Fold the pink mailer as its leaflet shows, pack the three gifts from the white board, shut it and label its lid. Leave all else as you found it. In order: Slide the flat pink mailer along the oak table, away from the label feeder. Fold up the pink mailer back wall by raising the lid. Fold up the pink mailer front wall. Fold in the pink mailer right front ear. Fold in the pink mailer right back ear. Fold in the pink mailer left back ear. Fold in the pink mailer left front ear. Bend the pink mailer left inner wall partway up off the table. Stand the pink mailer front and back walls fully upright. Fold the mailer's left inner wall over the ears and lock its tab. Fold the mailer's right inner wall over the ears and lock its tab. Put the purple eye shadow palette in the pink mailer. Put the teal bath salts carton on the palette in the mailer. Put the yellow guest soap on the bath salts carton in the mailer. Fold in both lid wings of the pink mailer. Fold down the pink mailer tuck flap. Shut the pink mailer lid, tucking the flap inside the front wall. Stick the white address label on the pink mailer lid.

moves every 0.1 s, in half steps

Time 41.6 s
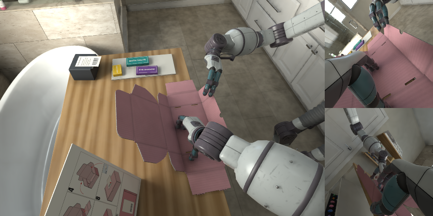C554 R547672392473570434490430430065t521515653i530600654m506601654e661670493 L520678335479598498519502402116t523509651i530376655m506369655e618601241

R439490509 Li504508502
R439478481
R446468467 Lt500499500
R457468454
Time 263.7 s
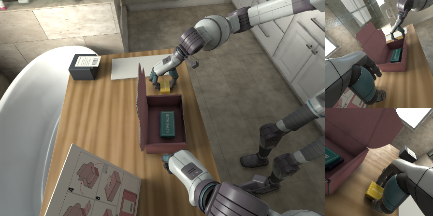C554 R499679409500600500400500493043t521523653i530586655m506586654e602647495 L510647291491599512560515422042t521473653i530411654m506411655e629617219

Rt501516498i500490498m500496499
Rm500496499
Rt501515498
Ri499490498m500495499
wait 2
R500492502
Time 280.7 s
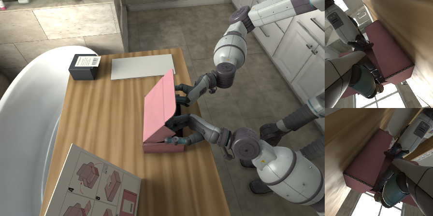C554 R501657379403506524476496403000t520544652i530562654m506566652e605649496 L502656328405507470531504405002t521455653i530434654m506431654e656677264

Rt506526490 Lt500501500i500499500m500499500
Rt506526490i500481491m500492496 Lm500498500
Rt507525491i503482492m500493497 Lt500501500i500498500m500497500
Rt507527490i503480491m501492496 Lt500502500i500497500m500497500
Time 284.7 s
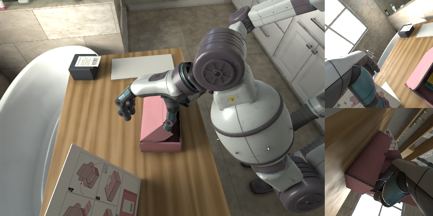C554 R501658379403506524475496403000t522544653i534560654m507564652e605649496 L488611318486598484594508466085t521495653i530389654m506389655e586643284

L486510537525482475500e476468501
L488514535525482475500e480472501
L488516535525482477500e484476501
L488516535525482477500e486478501
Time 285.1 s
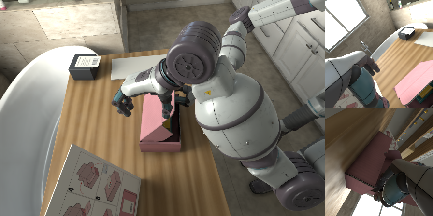C554 R501658379403506524475497403000t522544653i532561654m506564652e605649496 L486614327504600501598496479085t521495653i530389654m506389655e582637285

L490516535525482477500e486480501
Rt509525490i497484492m500493496 L492520538523482475500e488484501
Rt509528489i497483491 L492516538523482477500e490484501
Ri496482491 L492518538525482477500e492488502
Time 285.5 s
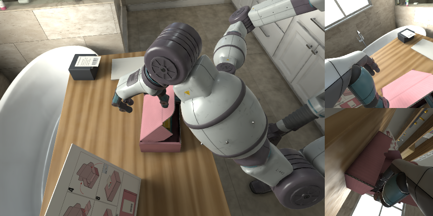C554 R501658379403506524475497403000t522543653i533560654m506564652e605649496 L485617335520596519598482490085t521495653i530389654m506389655e579632285

Rt509529489 L494520538525482477500e494492502
L496522538525482475500e496494502
L496520540525482475500e496494500
L496520540525482475500e500496498
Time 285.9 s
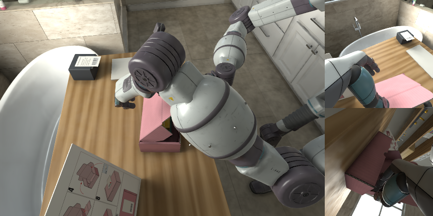C554 R501658379403506524475497403000t522544653i533561654m505564652e605649496 L485620344532587538594467497085t521495653i530389654m506389655e578631286

Rt509525490i496484492 L498524540525482477500e502502498
Rt510528489i496482491m501492496 L500522540525480477500e504504498
L504528542525480475500e506510496
L504526542525482475500e508510496
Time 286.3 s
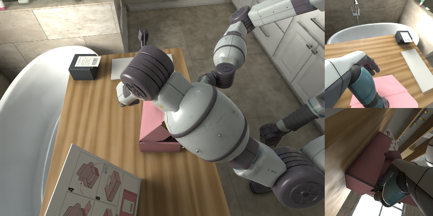C554 R501658379403506524475497403000t521544653i529561654m506564652e605649496 L485624353539573557587451502085t521495653i530389654m506389655e578631285

Ri500483492 L507530550521484479500e508510492
L509530561517488485500e509506486
L509526551511492491500e507504488
L505512524
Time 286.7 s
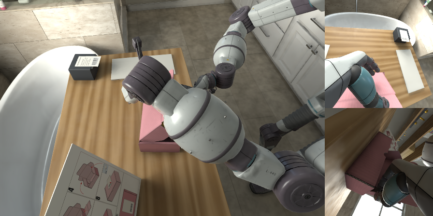C554 R501658379403507524475497403000t521544653i526561654m506564652e605649496 L487630364542560568581441503085t521495653i530389654m506389655e579632284

hold
L500500500
L500500500
hold
hold
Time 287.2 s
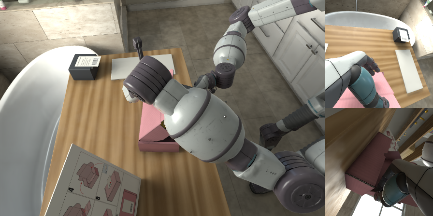C554 R501658379403507524475497403000t521544653i526561653m506564652e605649496 L487630365541560569581441503085t521495653i530389654m506389655e580632283

L506498500499502510500
L512496503501504524500
Rt509528489 L518498503500506534500
L518498501502506538500
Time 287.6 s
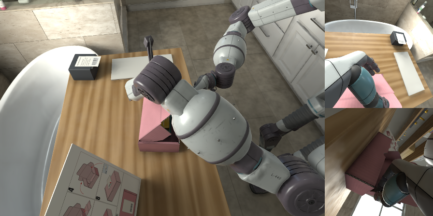C554 R501658379403507524475497403000t521544653i526561653m506563652e605649496 L488629365534565568588453501085t521495653i530389654m506389655e583636280

L518498503502506538500
L518502503500506536500
L518518503501506526500
L518538501499504514500
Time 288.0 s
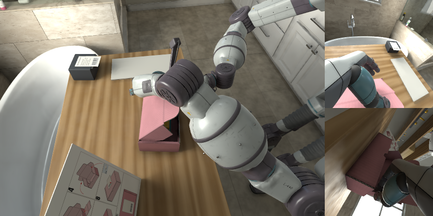C554 R501658379403506524475497403000t522544653i526561653m506563652e605649496 L491629365521572567597475497086t524495653i530389654m506389655e590643276

L512556501500502498500t496500500
L502560502499500486500t494499500
Rt505528489m500495498 L496548502499500486500t492498500
L498528502t490496500
